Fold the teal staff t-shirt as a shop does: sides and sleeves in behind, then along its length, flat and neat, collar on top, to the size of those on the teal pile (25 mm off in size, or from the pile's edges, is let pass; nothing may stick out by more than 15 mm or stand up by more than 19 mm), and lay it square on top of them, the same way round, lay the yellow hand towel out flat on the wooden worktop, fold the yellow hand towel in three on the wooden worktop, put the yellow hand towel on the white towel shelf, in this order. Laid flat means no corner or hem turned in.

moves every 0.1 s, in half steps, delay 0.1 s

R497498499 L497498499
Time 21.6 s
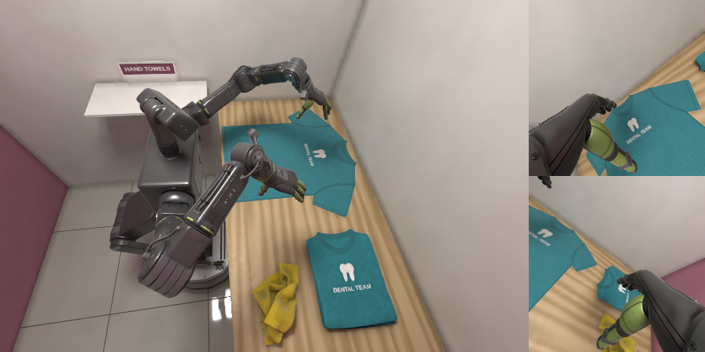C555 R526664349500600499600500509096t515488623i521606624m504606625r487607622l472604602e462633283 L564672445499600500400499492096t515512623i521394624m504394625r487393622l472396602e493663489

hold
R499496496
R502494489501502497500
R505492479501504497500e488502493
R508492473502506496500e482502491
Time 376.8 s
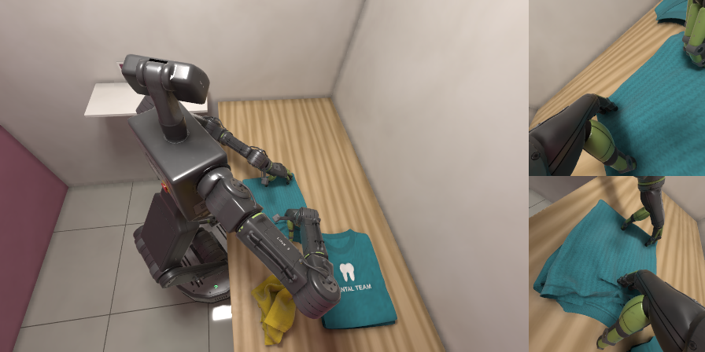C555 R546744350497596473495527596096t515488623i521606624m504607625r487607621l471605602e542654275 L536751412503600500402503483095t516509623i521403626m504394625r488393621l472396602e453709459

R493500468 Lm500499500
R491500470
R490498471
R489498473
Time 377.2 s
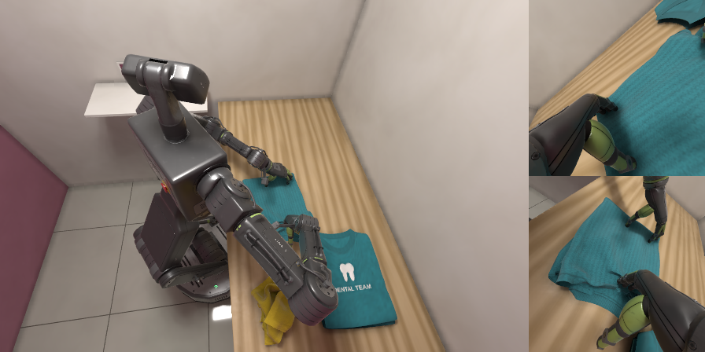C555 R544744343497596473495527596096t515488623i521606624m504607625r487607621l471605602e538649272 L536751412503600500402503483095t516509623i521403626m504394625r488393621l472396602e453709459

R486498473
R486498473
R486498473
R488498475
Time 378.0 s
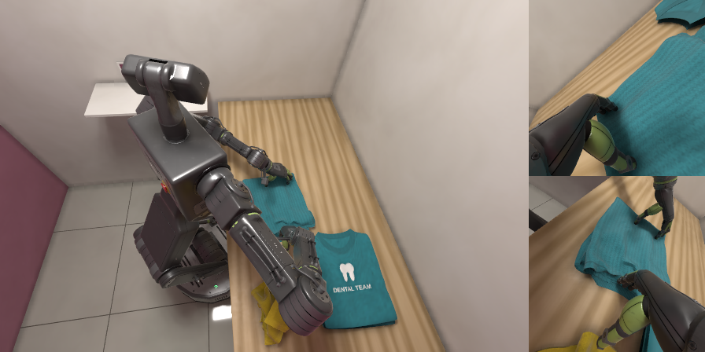C555 R540744333497596473495527596096t515488623i521606624m504607625r487607622l471605602e533642268 L536751412503600500402503483095t516509623i521403626m504394625r488393621l472396602e453709459

hold
hold
hold
hold
Lm499499500
hold
hold
hold
Lm500498500
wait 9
Li501506501m500499499
hold
hold
hold
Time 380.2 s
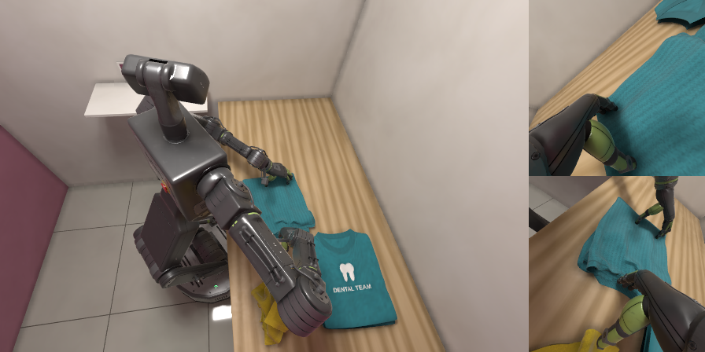C555 R539744332497596473495527596096t515488623i521606624m504607625r487607622l471605602e532641268 L536751412503600500402503483095t516509623i521403626m504394625r488393622l472396602e453709459

hold
Lm500499501r500500501
hold
hold
hold
hold
Lm499499500
Li500506501
Lt500499500r500500499
hold
hold
hold
Lm499498500
hold
hold
hold
hold
Lm500499500
hold
hold
hold
hold
hold
hold
hold
hold
Lt501500500
hold
hold
hold
hold
hold
hold
hold
hold
hold
Li500506501
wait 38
Lt500499500
hold
hold
hold
R498500501
R498504501
R498506501
R498506501
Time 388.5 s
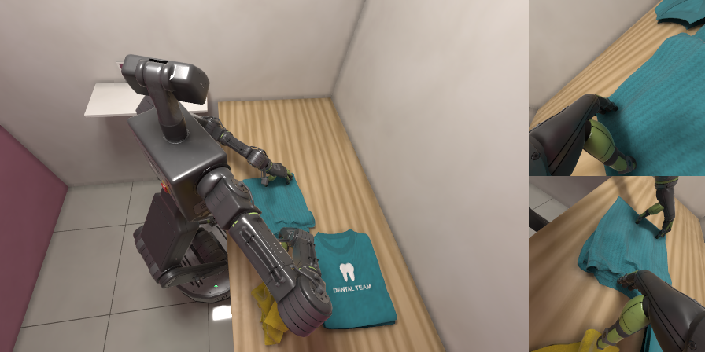C555 R539745332496596473495527596096t515488623i521606624m504607625r487607622l471605602e533642268 L536751412503600500402503483095t516508622i521403626m504393625r488393621l472396602e453709459

R498504501
R498504501
R498504501 Lm499500499
R498504501
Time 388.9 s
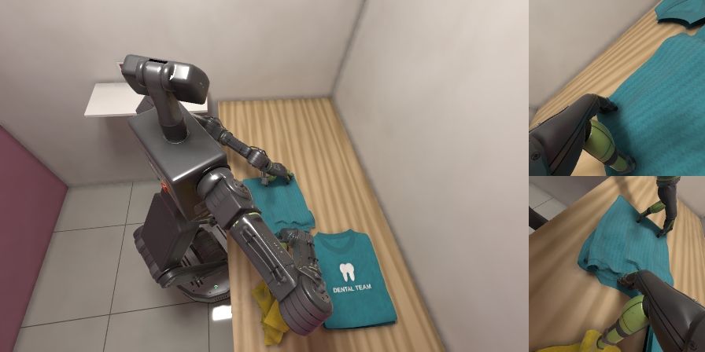C555 R539747332496596473495527596096t515488623i521606624m504607625r487607622l471605602e533643269 L536751412503600500402503483095t516508622i521403626m504393625r488393621l472396602e453709459

R498504501 Lm499500500
R497506499
Lr500500501
hold
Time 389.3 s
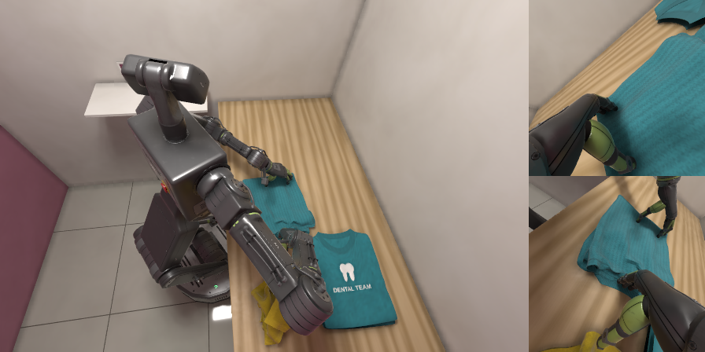C555 R539747332497596474495526596096t515488623i521606624m504605625r487607622l471605602e533643269 L536751412503600500402503483095t516508622i521403626m504393625r488393621l472396602e453709459

Rm500502501 L496510501
R499504498m500503501 Lm500500501
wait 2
Rm501504500 Lt501500500r500500499
Rm501505500
hold
L498496501499500503500
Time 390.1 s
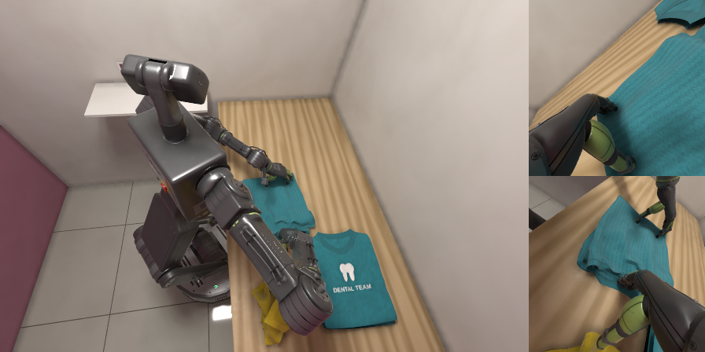C555 R539747332497597474495525597096t515488623i521606624m504605625r487607622l471605602e533643269 L536751412503600500402503483096t516509622i521403626m504394626r488393621l472396602e453709459

Rm500506500 L496488501501500504500
L496478501i501505501
L496464501t499503501
Rm500507500 L496458501498506501500i500496500
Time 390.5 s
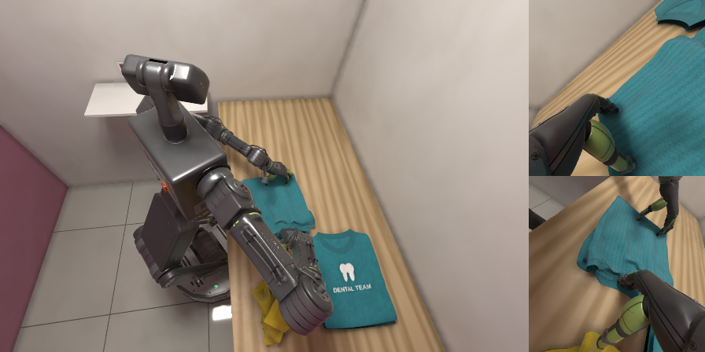C555 R540747332497597474495525597096t515488623i521606624m504605626r487607622l471605602e533643269 L536746412501600501402501483093t517509623i521409627m504393626r488393621l472396602e454708460

L493464497498520501500t499503500i500489498
R497504499m500507499 L489474495501532502500t499501500i500487498
L483478492501536502500
R497504499m500507499 L475480485499536503500i500495499
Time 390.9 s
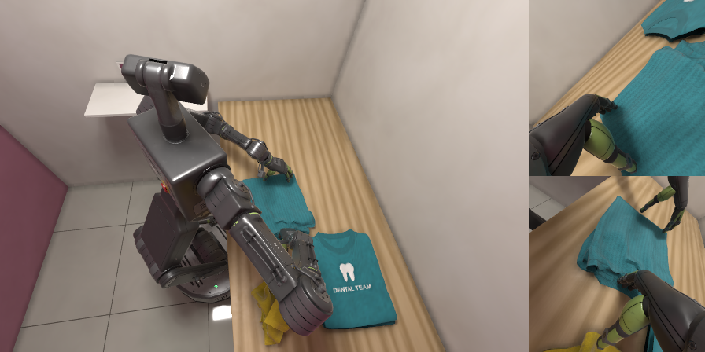C555 R539747332497597474495526597096t515488623i521606624m504606625r487607622l471605602e533643269 L533740410500600501400500507096t515512623i521396625m504393626r488393621l472396602e454704465

Rm499507499 L470484481499536503500
L466486479501536502500e495478525
L464488479500536500500
L464490479498536501500
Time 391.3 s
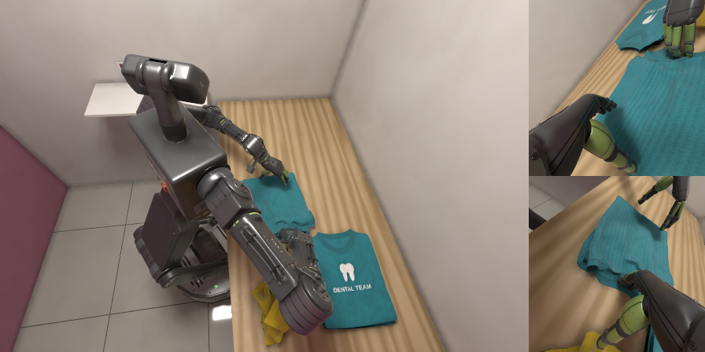C555 R539747332497597474495526597096t515488623i521606624m504607625r487607622l471605602e533643269 L526737406500600501406499534096t515512623i521394624m504393626r488393621l472396602e452699470

L463492477499536503500
L465494478499536503500
L470496477501536502500
L470498477501536502500
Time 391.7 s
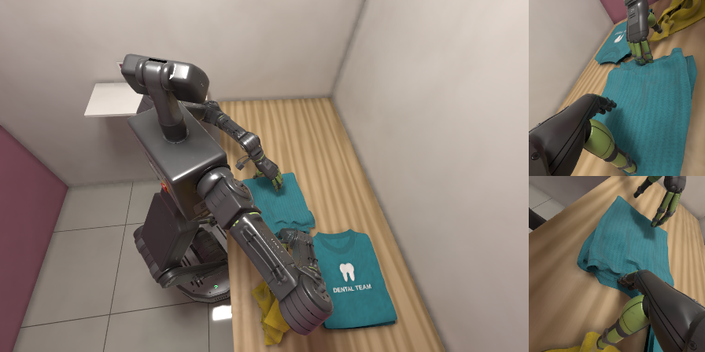C555 R539747332497597474495526597096t515488623i521606624m504607625r487607622l471605602e533643269 L519736401499600502417498555096t515512623i521394624m504393626r488393621l472396602e452696473

L470500474498536501500
L469502473498536501500
Rm500506500 L468504471500536500500
L470504470500536500500
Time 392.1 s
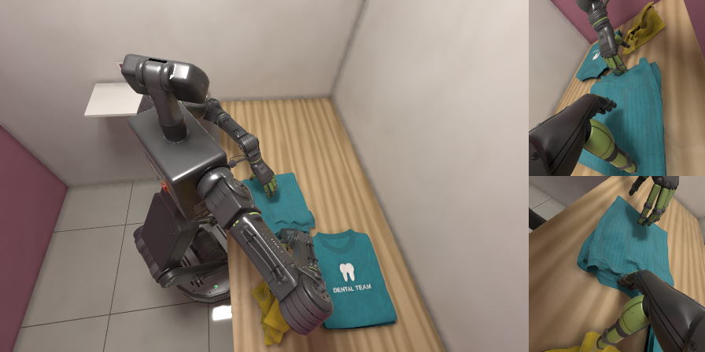C555 R539747332497597474495526597096t515488623i521606624m504607625r487607622l471605602e533643269 L513737395499600502435498576096t515512623i521394624m504393626r488393621l472396602e453694474

L470506470500536500500
L471508471498536501500
Rm500506499 L474510472498536501500
L478514479500536500500
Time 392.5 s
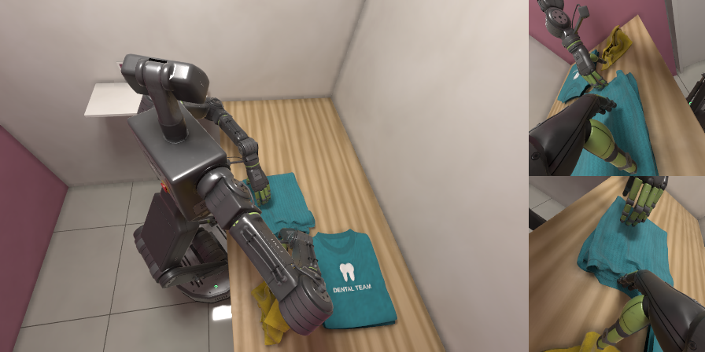C555 R539747332497597474495526597096t515488623i521606624m504607625r487607622l471605602e533643269 L506739388499600502462498592096t515512623i521394624m504393626r488393621l472396602e457693473

L484514484500536500500
Rm500505499 L490518490500530500500
L494524495500520500500
L496530501498510501500
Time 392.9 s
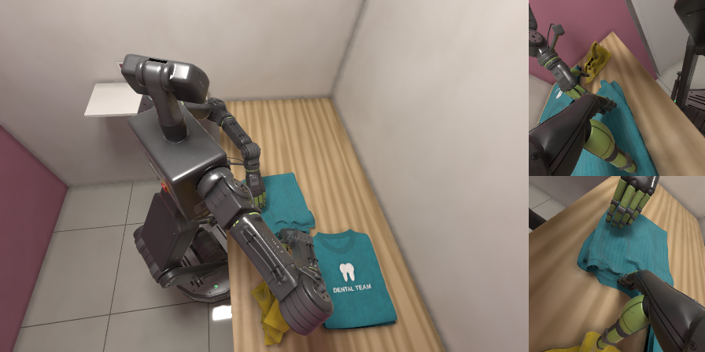C555 R539747332497597474495526597096t515488623i521606624m504607625r487607622l471605602e533643269 L505743386500600502480498598096t515512623i521394624m504393626r488393621l472396602e459693471

R497502499 L497530502
L498522501
R499504498 L500510500
Rm500504500
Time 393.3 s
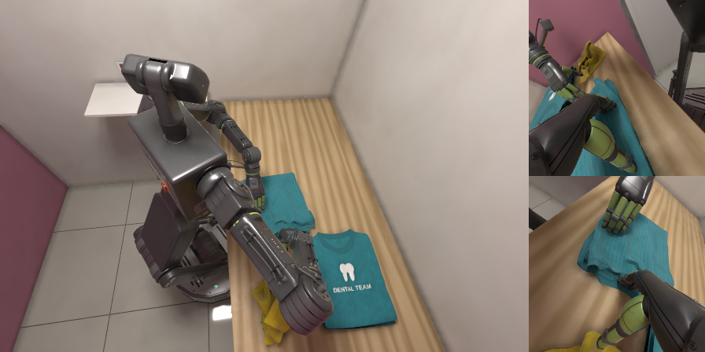C555 R539747332497597474495526596096t515488623i521606624m504607625r487607622l471605602e533643269 L504748386499600501481499598096t515512623i521394624m504393626r488393621l472396602e458695470

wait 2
Rm500503500
hold
L499500503
hold
Rm500503501
hold
Rm500502501
hold
L498502501
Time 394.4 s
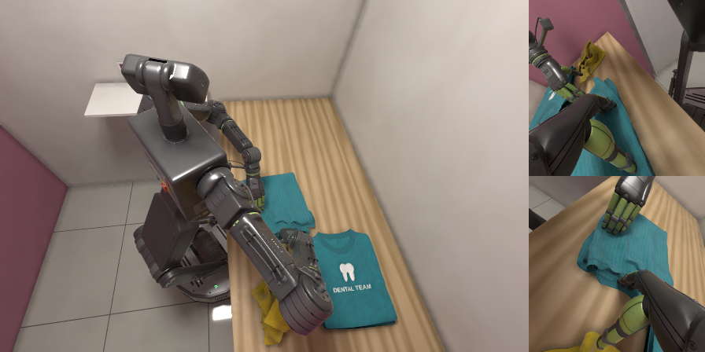C555 R539747332497597474495525597096t515488623i521606624m504607626r487607622l471605602e533642269 L505748386499600501481499598096t515512623i521394624m504393626r488393621l472396602e458695470

Rm499503500 L498508501
L498508501
L498504501499500498500m500500499
L499500503
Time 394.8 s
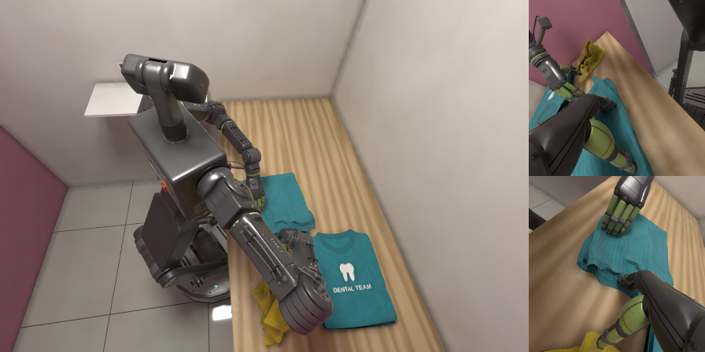C555 R539747332497597475495525597096t515488623i521606624m504607626r487607622l471605602e533642269 L504749386500600501481499598096t515512623i521394624m504393626r488393621l472396602e458695470

Rm499502499 L499500503497500499500
Lm500501500
hold
Rm500502500
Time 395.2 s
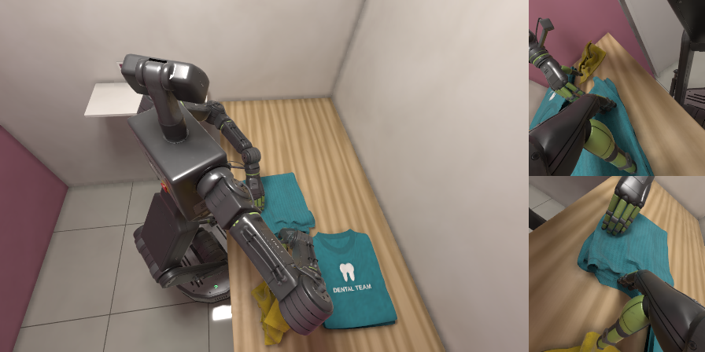C555 R539747332497597474495526597096t515488623i521606624m504607625r487607622l471605602e533643269 L505749386500600500481501598096t515512623i521394624m504393625r488393621l472396602e457696470

hold
R499504498 Li499501500
Rm500501501 L500502500
Lt501499500m500501501
L498500501
hold
L498500501
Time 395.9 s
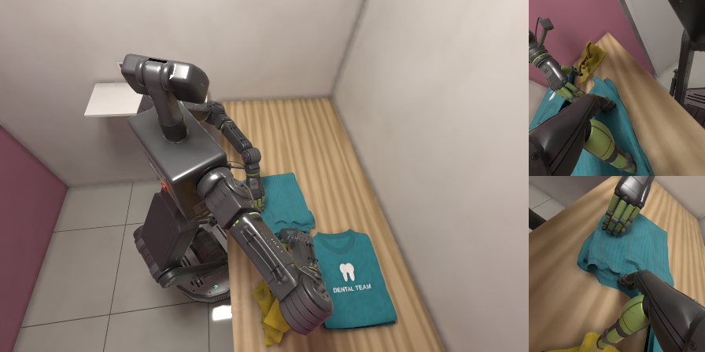C555 R539747332497597474495525597096t515488623i521606624m504606625r487607622l471605602e533643269 L505750386500600499481501598096t515512623i521395624m504393625r488393621l472396602e457696470

hold
L497502502500502500500
L495500506i501500500
L493500507500504500500
L491502508m501502500
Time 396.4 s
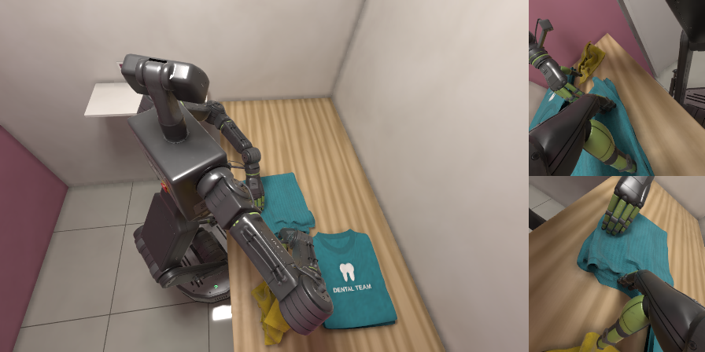C555 R539747332497597475495525597096t515488623i521606624m504606625r487607622l471605602e533643269 L504749386500600499483501599096t515512623i521394624m504393625r488393621l472396602e457695471

L492502510500504500500
Rm499502501 L492500510500506500500
L491500511t500499499
L491500511501504502500
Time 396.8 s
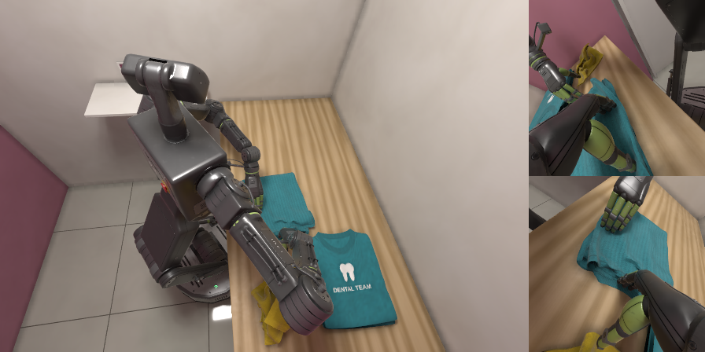C555 R539747332497597475495525597096t515488623i521606624m504606625r487607622l471605602e533643269 L503750388501600499486501599096t515511623i521394624m504394625r488393621l472396602e455695472

L492500510501506502500t500499500
L494502509t501498501
L493502507500502500500t501497501
L492500506500502500500t501498500
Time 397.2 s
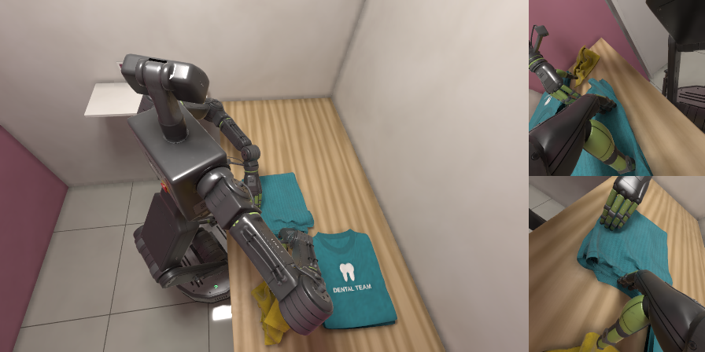C555 R539747332497597475495525597096t515488623i521606624m504606626r487607622l471605602e533643269 L502750390500600499488501599096t515509623i521394624m504394625r488393621l472396602e455694473

L493500505500502500500t501500500m500501501
Rm500502500 L497500502500502500500
L498500501
hold
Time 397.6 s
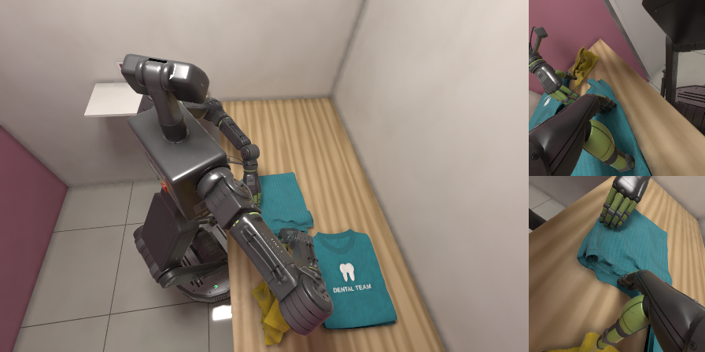C555 R539747332497597475495525597096t515488623i521606624m504606625r487607622l471605602e533643269 L501750391500600499490501599096t515507623i521394624m504393626r488393621l472396602e454694474

Lm500502500
hold
hold
Lm501502500
hold
hold
Lt502501500m501503501
hold
hold
hold
Rm499502500
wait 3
Lm500502500
Lt500501499
R499504498
hold
Lt501500500
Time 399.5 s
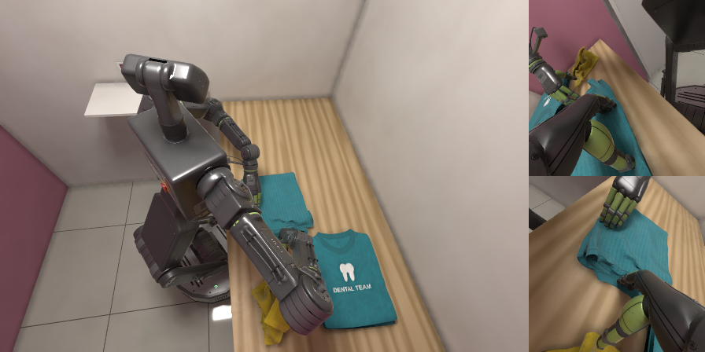C555 R539747332497597474495525597096t515488623i521606624m504606625r487607622l471605602e533643269 L501750391500600499490501599096t516508623i521394624m504394625r488393621l472396602e454694474

Rm500502501 Lt501500501
hold
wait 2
Lt501501499
hold
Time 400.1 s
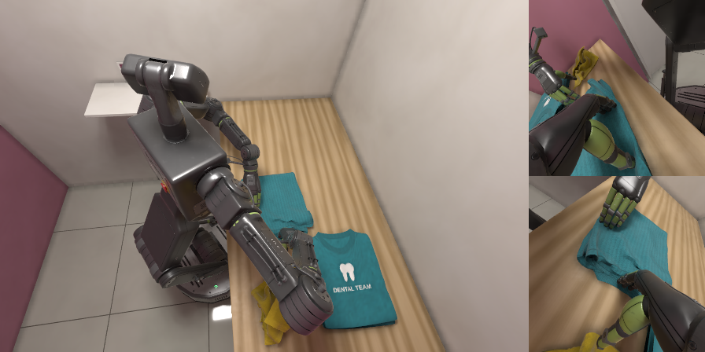C555 R539747332497597475495525597096t515488623i521606624m504606626r487607622l471605602e533643269 L501750391500600499490501599096t516507624i521394624m504394625r488393621l472396602e454694474

hold
hold
Rm499503500
hold
hold
Lm501503500
hold
hold
Lm501502501
hold
Lt500501500
Rm500503500
hold
hold
Rm499504499 Lt500499500
Lm500501500
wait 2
Lm500501501
Lt501500501
Rm500503501
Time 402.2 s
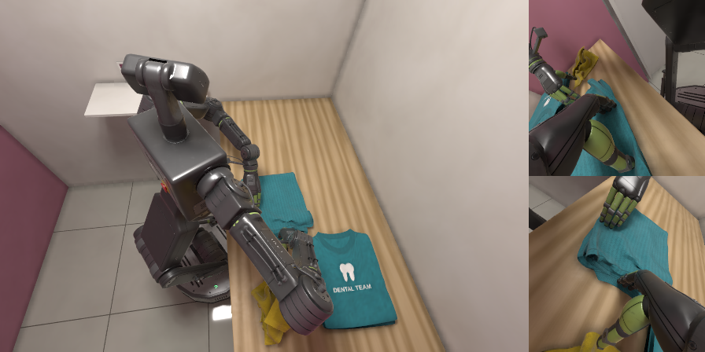C555 R539747332497597474495526597096t515488623i521606624m504607625r487607622l471605602e534643269 L501750391500600499490501599096t515507623i521394624m504394626r488393621l472396602e454694474

hold
Lt501501499m500501500
Lt501501499
hold
Lt501500500
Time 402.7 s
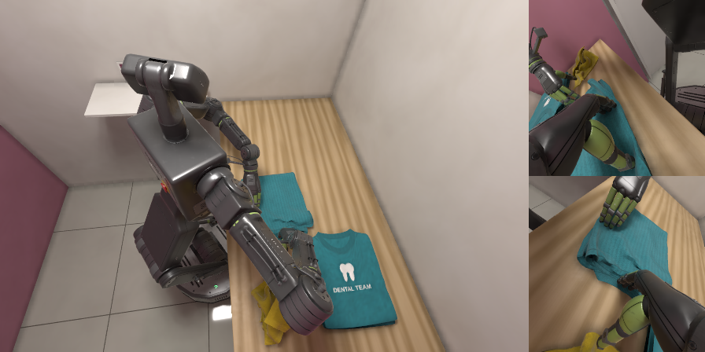C555 R539747332497597474495525597096t515488623i521606624m504606625r487607622l471605602e533643269 L501750391500600499490501599096t516507623i521394624m504394626r488393621l472396602e454694474

Lt501501500
hold
hold
hold
Lt501500500
hold
hold
Rm499503500
Lm501501499
hold
hold
hold
Lm500501501
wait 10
Lt501500500
Rm500504499 Lt500501500m500501501
Lt500501500
Lt501500500
Lt501500500
hold
Rm499503501
hold
hold
hold
Lm500500499
hold
hold
Rm500503500
Lm500500501
hold
Lm500501501
hold
hold
hold
hold
hold
Lm501501500
hold
hold
hold
hold
hold
hold
hold
hold
Rm499504500
hold
hold
hold
Lm500501500
hold
hold
Lm500500501
hold
hold
Lm500501500
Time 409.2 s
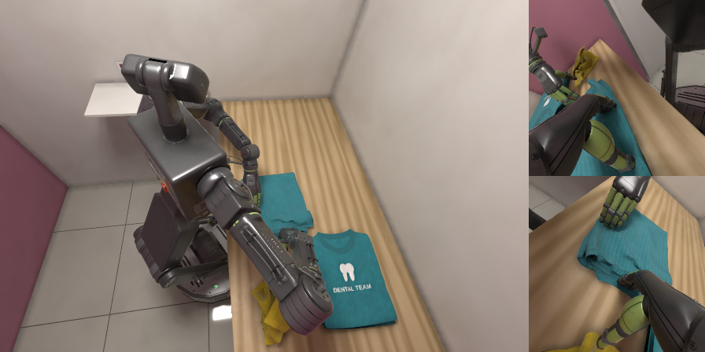C555 R539747332497597474495525597096t515488623i521606624m504606625r487607622l471605602e533643269 L501750391500600499490501599096t516507623i521394624m504394625r488393621l472396602e454694474

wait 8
Lm500500499
hold
hold
hold
Lm500501501
hold
hold
hold
hold
hold
Lm501501501
hold
hold
hold
hold
Rm500504500 Lm500501500
hold
hold
hold
hold
Lm500500499
hold
hold
hold
hold
Lm500501501
R498496497 L498494501
R499482496 L498480501t502501500
R501464497m500501500 L498462501
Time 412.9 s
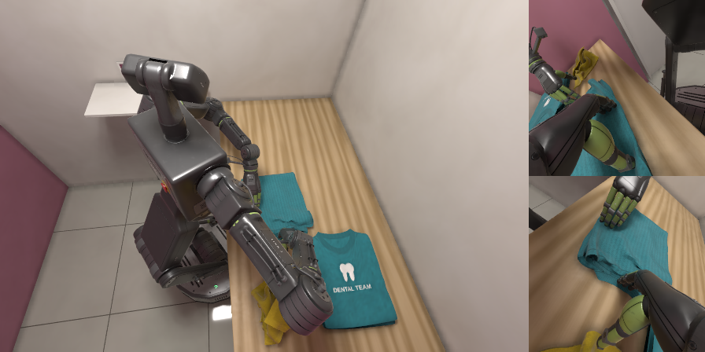C555 R540746332496596473495526596096t515488623i521606624m504610625r487607622l471605602e533642268 L501748391500600499490501599096t516508623i521394624m504394625r488393621l472396602e454693474

R499448498m500498500 L498448501t500502500
R497446499t500510501i500486501m500486500r500489500l501492504 L502444503t498483502i500516502m500510500r500512501l500508504
R498460501502500499500t500511501i500484501m500485500r500488500l501491505 L510452508500496500500i500517502m500512500r500514501l500509505
R502476506t500514501r500488500 L527462518500492500500i500515501m500511500r500513500
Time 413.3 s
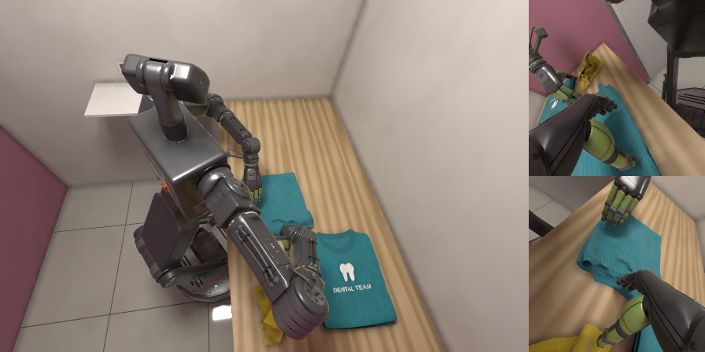C555 R540736331497596473495526596086t515496624i521594626m504599625r487598622l472599605e528635266 L502737392500600499489501599078t516497625i521407626m504402625r488403622l472402606e457689476

R507482514504500499500t500512500i500490500m500488500r500488500l500493503 L549470532499492498500t500498500i500509500m500512500r500511500l501508503
R511484519504500499500t500507500i500494500m500489500r500490500l500492503 L569474545497492499500t500500499i500503500m500510500r500504500l501507502
R511488524504500499500t500505500m500495500r500495500l500492502 L582476553498492501500t500500499i500503500m500505500r500505500l500505501
R510490529504500499500t500501500i499500500r500497500 L589478556500492500500t500498500m500504500r500504500l499502500
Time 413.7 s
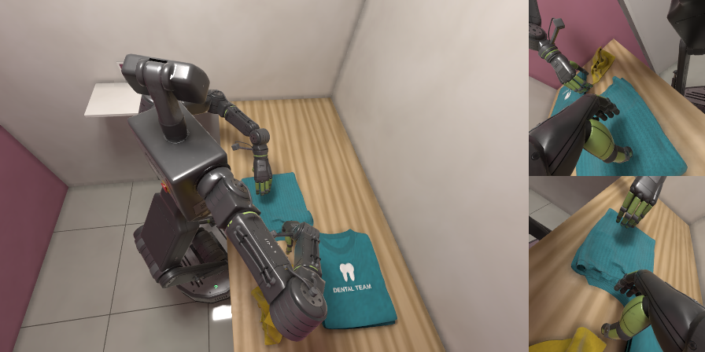C555 R542733336497597477495523597065t515506624i521585625m504587625r487586622l472588609e528636266 L519731402500600498482502598064t515493624i521415626m504414625r488412622l473415610e460684477

R510492532503500498500t500509500i500496500m500499500 L590482557499492498500t500494500i499504500l499499499
R506492534503500498500t500503500m500496500r500496500l500496500 L585486553499492498500t501481499i499510499m500507499r500507500l499503499
R502494538506500498500t500504500i500495500m500490500r500495500l500494500 L570490546499490498500t500496500i500504500m500505500r500505500
R498496543506500498500t500504500i500495500m500495500r500495500l500494500 L558494538499492498500t499497500i500504500m500505500r500505500l499504498
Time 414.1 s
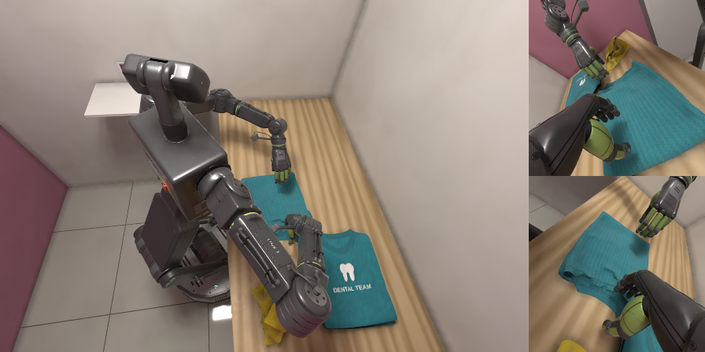C555 R544732344498598480495520598055t515511624i521581625m504581625r488582622l472582609e532640268 L537729413500600497475503597046t516482624i521422625m504420625r488419622l473419610e466681473

R491498550506500498500m500495500r500495500l500496500 L547496531499494498500t499496500i500504500m500502500r500504500e524488486
R486498561509500499500t500504500m500497500 L542498527500494500500t501480496i500511498m500504499e524486486
R480496574509500499500t500507499i500496499 L540498526t500496500i500503500m500502500
R475496585509500499500t501520496i500489498m500493498 L536498524499496498500t500507500i500497500
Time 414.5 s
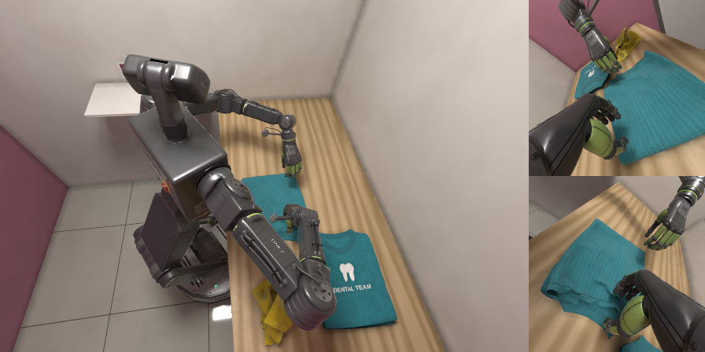C555 R542731356499599485495515599047t515516624i521577625m504578625r488578622l472580609e538649272 L546729418500600496472504596030t516471623i521429624m504423625r488422622l472420609e472679470

R470498591509500499500t500501500i500501500m500499500 L532498522499496498500t499513502
R467498593510500500500t500495501m500501500 L524498517499496498500
R466496591510500500500i500506501 L516496513501494497500
R464498582509500499500e536560567 L510498508
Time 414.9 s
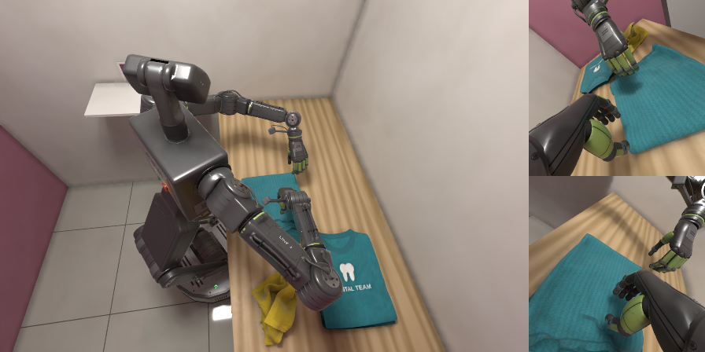C555 R536732377499600492495508600044t515518624i521577625m504577625r488578622l472580609e548664284 L552729422501600495469505595045t515483625i521423625m504423625r488422622l472420609e474678467

R461498575e533556570 L505498504500498500500
R456496571e529556575
R453496569
R446496566
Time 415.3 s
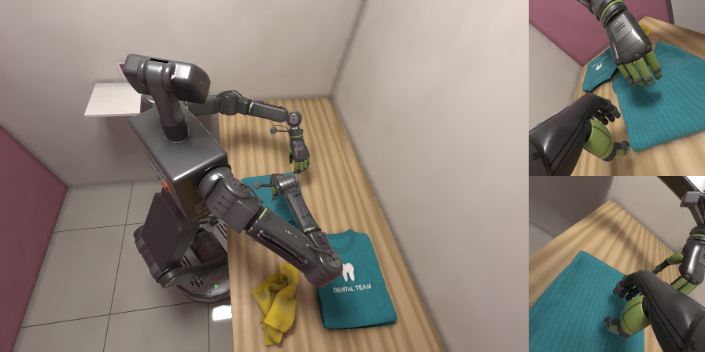C555 R527731393499600494495506600046t515516624i521577625m504577625r488578622l472580609e555676301 L553729422501600495468505595046t515483625i521423625m504423625r488422622l472420609e475678466

R439494563 L496498501
R437494557
R443494548
R453496537
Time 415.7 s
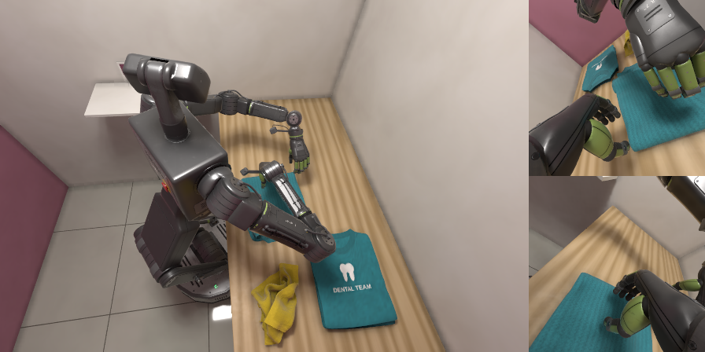C555 R514730407499600494495506600046t515516624i521577625m504577625r488578622l472580609e556688319 L553729423501600495468505595046t515483625i521423625m504423625r488422622l472420609e475678467

R465496526
R475496517
hold
R496498501
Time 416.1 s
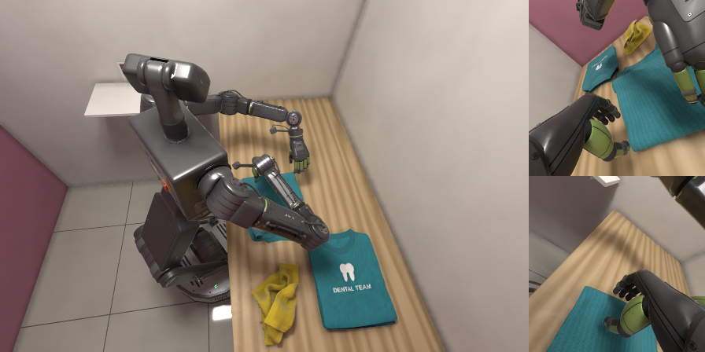C555 R510730410499600494496506600046t515516624i521577625m504577625r488578622l472580609e555691327 L553729423501600495468505595046t515483625i521423625m504423625r488422622l472420609e475678467

hold
hold
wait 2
L496498501
L494498499
